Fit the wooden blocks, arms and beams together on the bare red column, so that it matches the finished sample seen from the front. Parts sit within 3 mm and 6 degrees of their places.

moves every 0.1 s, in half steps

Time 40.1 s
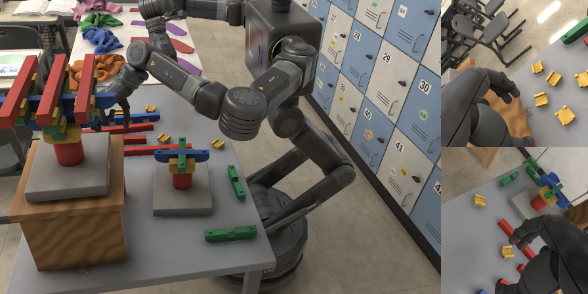C537 R463645545500600500545500411058t515511625i524583626m506583625r490540566l479539560e462615639 L430648467503600492597499523057t515489625i524417625m506417626r490460566l479461559e519610430

L377518493493516501500e425502554
L380516490494514499500e428500560
L380516490494514502500e427502568
L381524492494514502500e427508578
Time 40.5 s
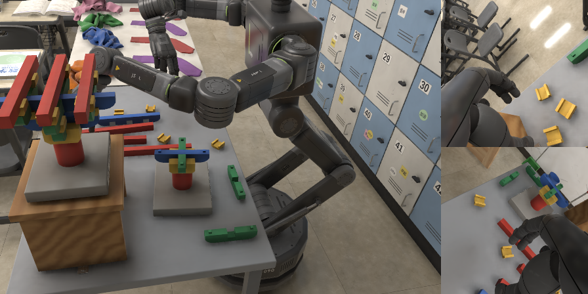C537 R463645545500600500545500411058t515511625i524583626m506583625r490540566l479539560e462615639 L409651466503599489599498514057t515489625i524417625m506417626r490460566l479461559e504611442

L387536492494516502500
L404558491494516502500
L426580492494514502500
L455594493494512502500
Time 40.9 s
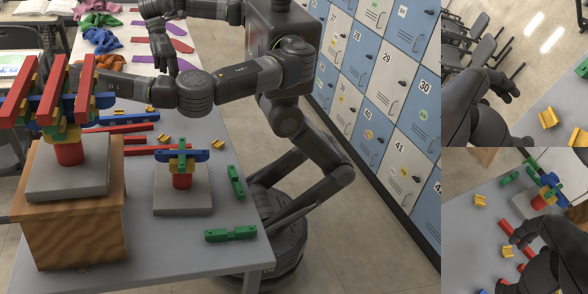C537 R463645545500600500545500411058t515511625i524583626m506583625r490540566l479539560e462615639 L389664464502599485600498503057t515489625i524417625m506417626r490460566l479461559e491615459

L478592495495512504500
L495578497495508504500
L502562496497506503500
L502534499
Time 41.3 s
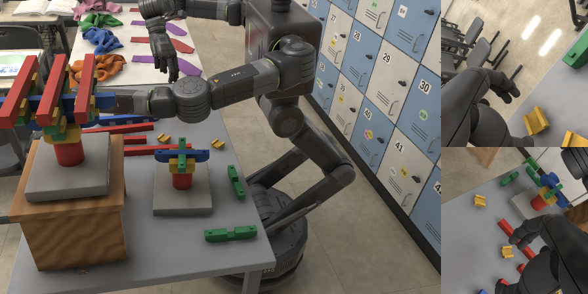C537 R464645545500600500545500411058t515511625i524583626m506583625r490540566l479539560e462615639 L387678464500598482600499498057t515489625i524417625m506417626r490460566l479461559e489623465

L502512499
hold
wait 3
L504498499
hold
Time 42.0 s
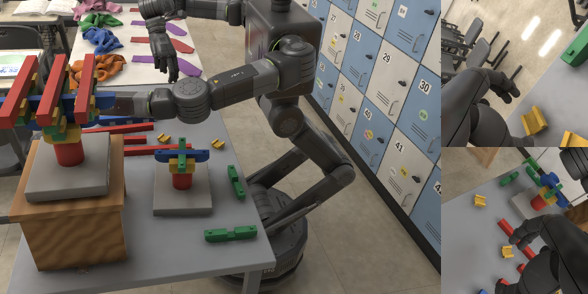C537 R463645545500600500545500411058t515511625i524583626m506583625r490540566l479539560e462615639 L387680464500598482600500498057t515489625i524417625m506417626r490460566l479461559e489624465

L504496499
hold
hold
hold
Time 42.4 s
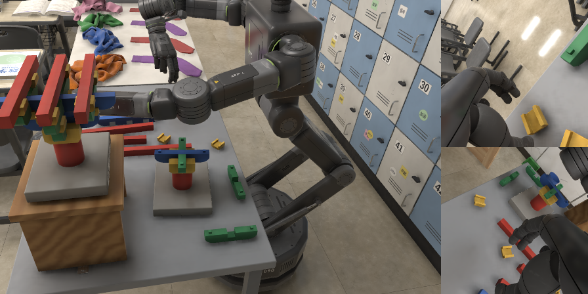C537 R463645545500600500545500411058t515511625i524583626m506583625r490540566l479539560e462615639 L387680463500598482600499498057t515489625i524417625m506417626r490460566l479461559e489624465

L503520500t500498500i500503501m500503500
L504540502501498502500t500492500i500509501m500509500
L504552502t500488500i500512500m500513500
L501540502t500489500i500512500m500513500
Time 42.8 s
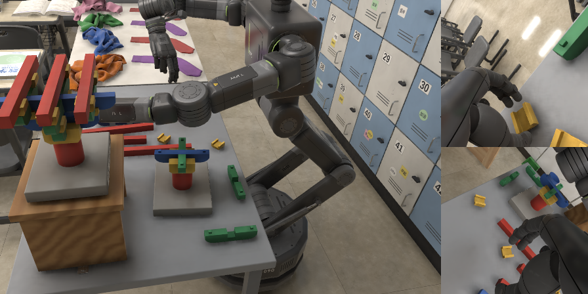C537 R463645545500600500545500411058t515511625i524583626m506583625r490540566l479539560e462615639 L387686463500599483600500499043t515483625i524424626m506425626r490460566l479461559e489627466

L503524500t500489499m500506499
L504504502t500497500i500506500m500505500
L507480499t500499499i499502499m500503499
L509458498500502500500t500494498i499505498m500506498r500500499l500500499e505476478
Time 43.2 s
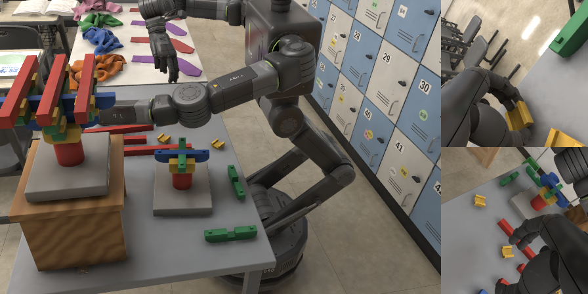C537 R463645545500600500545500411058t515511625i524583626m506583625r490540566l479539560e462615639 L387687463500599483600500499032t515479625i524432626m506432626r490460566l479461559e489628467

L513430497500508500500t501487497i499506498m500506497r500500497l500500497e511466460
L523414502500516500500t501485497m500506498l501500497e519462448
L542406510500526500500i499506499m500506498r500500497e535466429
L561402517500532500500r500500497l501499498e547464419
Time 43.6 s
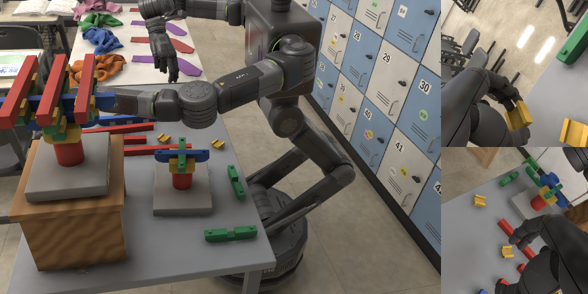C537 R463645545500600500545500411058t515511625i524583626m506583625r490540566l479539560e462615639 L392672464497598483599500487030t515477624i524432625m506433625r490460562l479461556e493621456

L583414528500536500500m500507498l501500498
L597426539502536499500r500500497l500500498
L608440546502536499500r500499497l500500498
L610448549502536499500
